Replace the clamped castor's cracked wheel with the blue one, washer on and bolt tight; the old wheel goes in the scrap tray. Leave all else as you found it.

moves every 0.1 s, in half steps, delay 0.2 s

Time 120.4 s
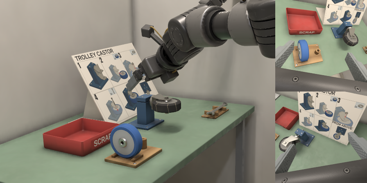C513 R549529665423563495489495599110e591440632 L503558525464554576584483552110e556513417

hold
B505500500
B519500500
B535500500
B546500500
B549500500
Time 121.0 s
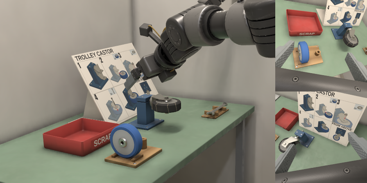C513 R546528666422563495489495599110e588440633 L501557527464554576584483552110e554513418

B542500500
B527500500
hold
hold
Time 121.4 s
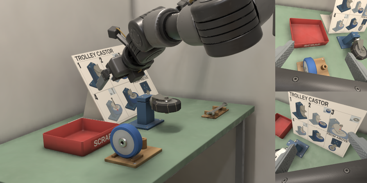C513 R526530676423564494489496599110e572440641 L481559536465555576584482552110e537513426

hold
hold
hold
hold
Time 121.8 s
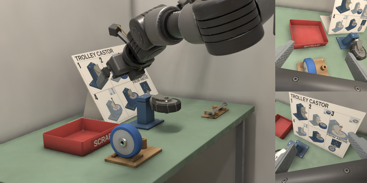C513 R529528675422563495489495599110e570439642 L484557535464554576584483552110e535513427

hold
hold
hold
hold
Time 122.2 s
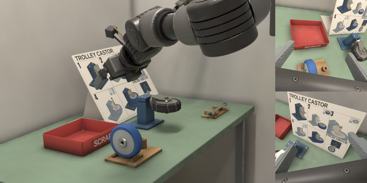C513 R526530677423564495489495599110e570440642 L481559537464554576584482552110e535513427

hold
L502512516499504498460
L511520532499510498460
L525532559499518498460
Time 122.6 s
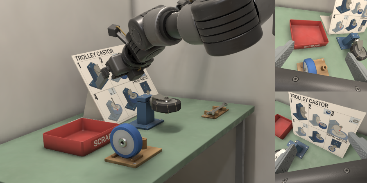C513 R528529676423563495489495599110e570440642 L482558536464554576584483552110e535513427

L535540578499526498460
L548546604497536499460
L556546620496542500461
L565540627494546502500
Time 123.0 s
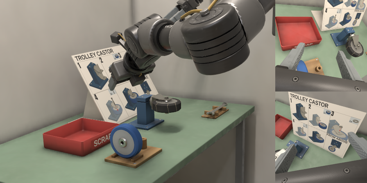C513 R528529676423563495489495599110e570440642 L487565547475555580590482541062e532522434

L571532625493550505500
L579526624493554509500
L585520621492556512500
L591516615490560517500
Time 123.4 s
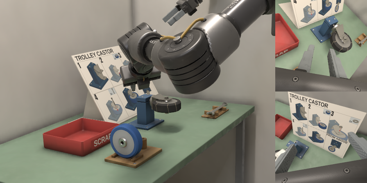C513 R527529676423563495489495599110e570440642 L500572571499558582598485512030e523534453

L592514608485566521500
L590512598481570527500
L584510583479570530500
L573510564477570535500
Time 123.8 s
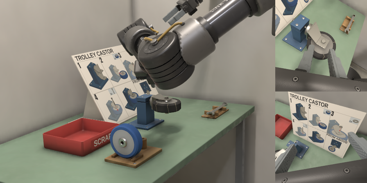C513 R527529676423563495489495599110e570440642 L517575593524565572596496472030e513538479

L559508546474568538500e463416646
L536504531471566541500e463382640
L517502517469562542500e471360634
L496496506466558546500e488348632
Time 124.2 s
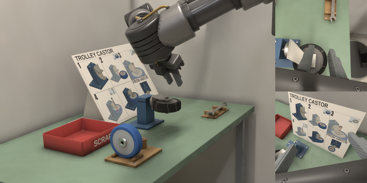C513 R527529676423563495489495599110e570440642 L530577605535581547573508432030e506528509

L478488498465554548500e507348622
L462478491467548547500e522356616
L455474490469540542500e533372599
L460474490476528533500e532400571
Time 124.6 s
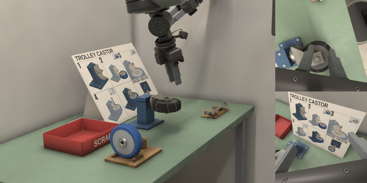C513 R527529676423563495489495599110e570440642 L529576606520597517539508408030e503501533

L469480493484518524500e528428549
L483488494492508512500e520460529
hold
hold
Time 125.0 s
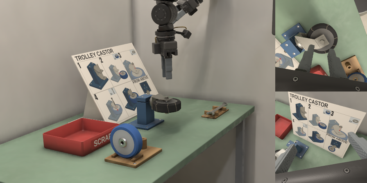C513 R527529676423563495489495599110e570440642 L522572604501600501521501402030e509480548

L500500500500500500500
hold
L502508499500496500491
L502520499500488500500
L501542497500476500500
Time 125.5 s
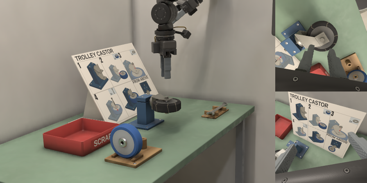C513 R527529676423563495489495599110e570440642 L521572604500600500521500402030e510478550

L499562496500466500500
L498572494500462500500
L499564496500470500500
L499548498501482502500
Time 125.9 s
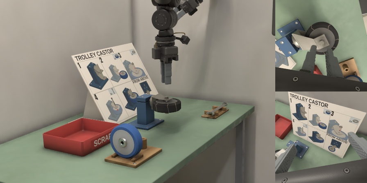C513 R527529676423563495489495599110e570440642 L521579604500600500534500406021e510484550

L502530499
L502514499500498500479
hold
hold
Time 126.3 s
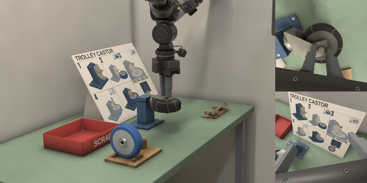C513 R527529676423563495489495599110e570440642 L521589603500600500547500412021e510492550

L500500500
hold
hold
L500500500500456500500
L500500500500412500500
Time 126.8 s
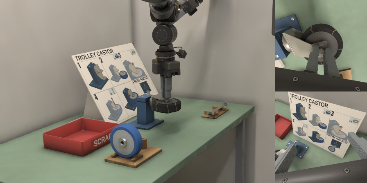C513 R527529676423563495489495599110e570440642 L521589603500600500547500412012e510492551

L500500500500380500500
L500500500500378500500e499514498
L500500500500376500500e500500500
L500500500501376502500e499496498
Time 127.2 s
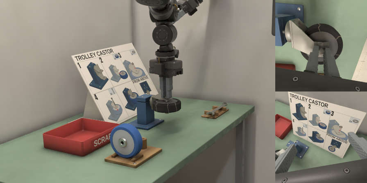C513 R527529676423563495489495599110e570440642 L521589603500600500581500442012e510496549

L500500500501378502500e499500498
L500500500500378500500e499502498
L500500500500376500500e501496502
L500500500500376500500
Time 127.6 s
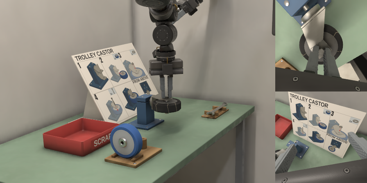C513 R527529676423563495489495599110e570440642 L521589603500600500598500519012e510496549

L500500500500376500500e500498500
L500500500500376500500e500500500
L500500500500376500500e501492502
L500500500500376500500e500502500
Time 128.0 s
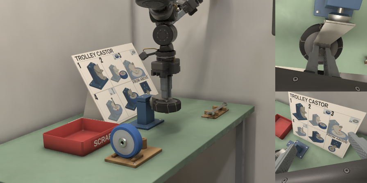C513 R527529676423563495489495599110e570440642 L521589603500600500554500584012e510497549

L500500500500376500500e501500502
L500500500500376500500e500498500
L500500500500378500500e501500502
L500500500500376500500e500500500
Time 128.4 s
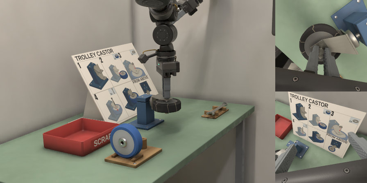C513 R527529676423563495489495599110e570440642 L521589603500600500475500597012e510496549

L500500500500376500500e500504500
L500500500500376500500e500496500
L500500500500378500500
L500500500500378500500e501498502
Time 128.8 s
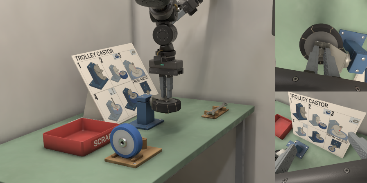C513 R527529676423563495489495599110e570440642 L521589603500600500418500558012e510496549

L500500500500378500500
L500500500500386500510e500506500
L500500500500422500509
hold
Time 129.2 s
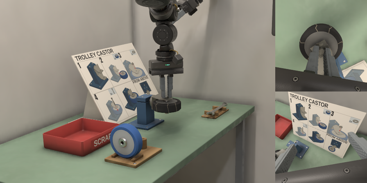C513 R527529676423563495489495599110e570440642 L521589603500600500402500481012e510496549

L500500500500492500500
L500500500500506500500
L500500500500542500500
L500498500500582500500
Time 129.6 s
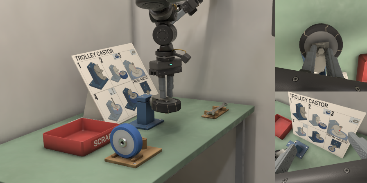C513 R527529676423563495489495599110e570440642 L521589603500600500420500440021e510498549

L500498500500612500500
L502500499500622500500
L502500499500624500500e504466511
L500500500500624500500
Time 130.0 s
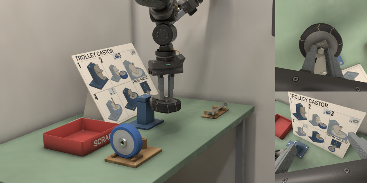C513 R527529676423563495489495599110e570440642 L521589603500600500402500480021e510495550

L500498500500624500500
L502500499500624500500e507468512
L500498500500624500500
L500500500500624500500
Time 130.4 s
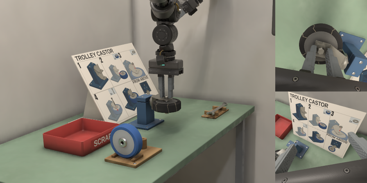C513 R527529676423563495489495599110e570440642 L521589603500600500418500557021e511489552

L500500500500622500500e510466515
L500500500500622500500e506474510
L500498500500624500500e505482507
L500498500500622500500e500496500
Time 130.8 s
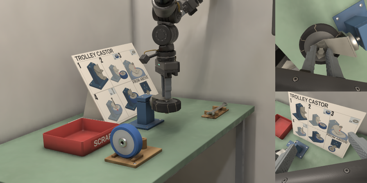C513 R527529676423563495489495599110e570440642 L521589603500600500486500599021e513483555

L499500498500622500500e500498500
L499500498500624500500e500496500
L500500500500624500500e500500500
L501500502500624500500e497504497
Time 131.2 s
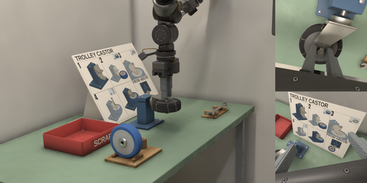C513 R527529676423563495489495599110e570440642 L521589603500600500562500579021e513481555

L502500499500622500500e500500500
L500500500500624500500e500502500
L500500500500624500500e500502500
L500500500500624500500e500500500
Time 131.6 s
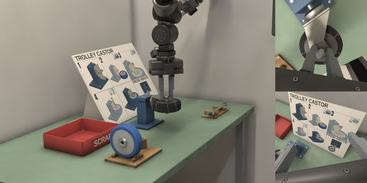C513 R527529676423563495489495599110e570440642 L521589603500600500600500509021e513481555

L499498498500622500500e499500498
L500498500500622500500e500498500
L502500499500620500500e500500500
L500500500500612500500
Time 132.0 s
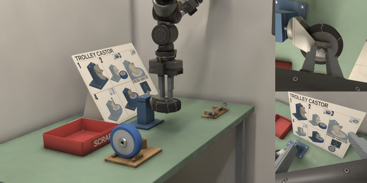C513 R527529676423563495489495599110e570440642 L521589603500600500575500433021e514481555

L502502499500574500500
hold
L500498500500506500500
L499498498500500500479
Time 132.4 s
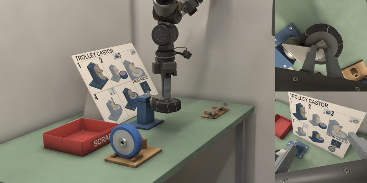C513 R527529676423563495489495599110e570440642 L521589603500600500514500401021e514480556

hold
L500500500
hold
hold
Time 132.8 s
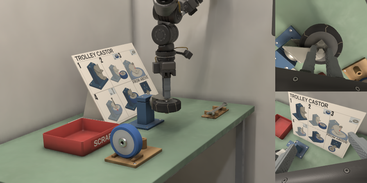C513 R527529676423563495489495599110e570440642 L521589603500600500511500401014e514479556

hold
L500500500500458500500
L500500500500416500500
L500500500500384500500
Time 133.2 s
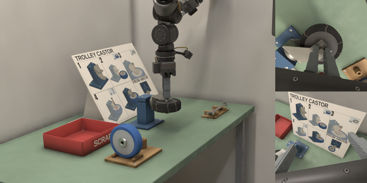C513 R527529676423563495489495599110e570440642 L521589603500600500512500401012e514479556

L500500500500380500500
L500500500500376500500
L500500500500376500500
L500500500500376500500
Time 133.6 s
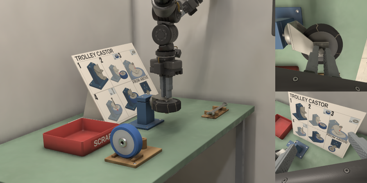C513 R527529676423563495489495599110e570440642 L521589603500600500575500434012e512484554

L500500500500378500500
L500500500500378500500
L500500500500376500500
L500500500500376500500
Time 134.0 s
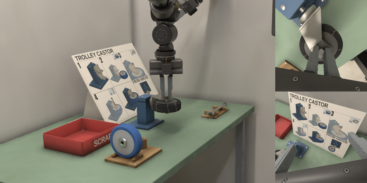C513 R527529676423563495489495599110e570440642 L521589603500600500600500510012e511491551

L500500500500376500500e499512498
L500500500500376500500e500500500
L500500500501376502500e500492500
L500500500501376502500e499504498
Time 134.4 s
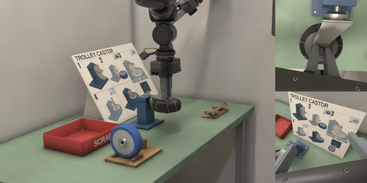C513 R527529676423563495489495599110e570440642 L521589603500600500561500579012e510496549

L500500500500376500500e499500498
L500500500500376500500e501498502
L500500500500378500500e501498502
L500500500500376500500e500498500
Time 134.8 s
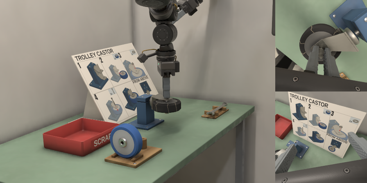C513 R527529676423563495489495599110e570440642 L521589603500600500484500599012e510496549

L500500500500376500500e500502500
L500500500500376500500e500496500
L500500500500378500500
L500500500500376500500e501498502
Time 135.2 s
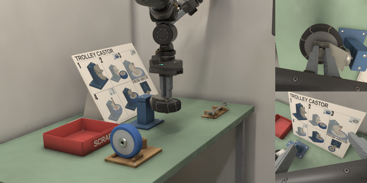C513 R527529676423563495489495599110e570440642 L521589603500600500417500556012e510496549

L500500500500376500500e500498500
L500500500500380500500e501492502
L500500500500390500510
L500500500500426500509
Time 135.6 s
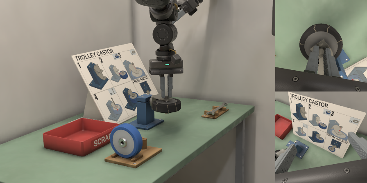C513 R527529676423563495489495599110e570440642 L521589603500600500402500478012e510495549

hold
hold
L500500500500508500500
L500500500500542500500e500484506
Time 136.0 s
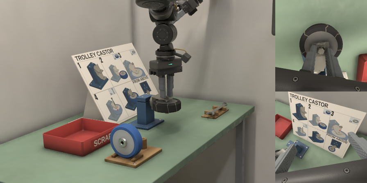C513 R527529676423563495489495599110e570440642 L521589603500600500420500440021e510497549

L500498500500582500500
L500498500500612500500
L500498500500620500500
L502500499500624500500e505468513
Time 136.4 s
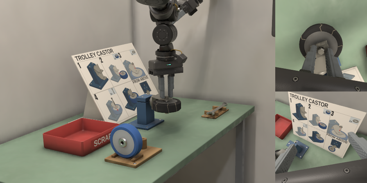C513 R527529676423563495489495599110e570440642 L521589603500600500404500470021e510495550

L502500499500624500500
L502500499500624500500
L500500500500622500500e510464515
L500498500500622500500
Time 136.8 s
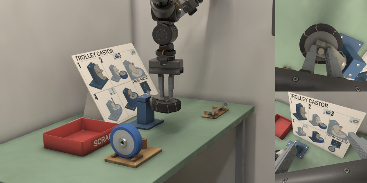C513 R527529676423563495489495599110e570440642 L521589603500600500413500549021e511489552

L500498500500624500500
L500500500500622500500
L500500500500624500500e508484510
L500498500500624500500e500496500
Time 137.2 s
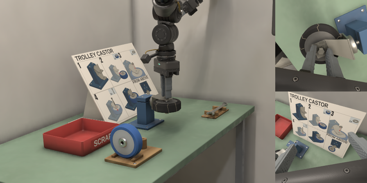C513 R527529676423563495489495599110e570440642 L521589603500600500476500597021e513482555

L500500500499624498500e493506494
L500500500499624498500
L500500500500622500500e500502500
L500498500500624500500
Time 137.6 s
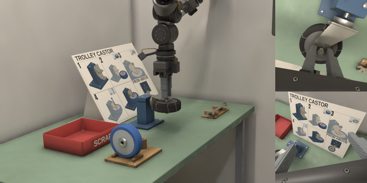C513 R527529676423563495489495599110e570440642 L521589603500600500554500584021e513481555

L502500499500624500500e497500497
L500500500500624500500e497504497
L500500500502624499500
L499500498500624500500e500498500
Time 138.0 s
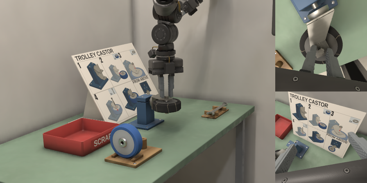C513 R527529676423563495489495599110e570440642 L521589603500600500598500519021e514480556

L500498500500624500500e497502497
L502500499500624500500
L500500500500622500500e500500500
L500500500500620500500e500500500
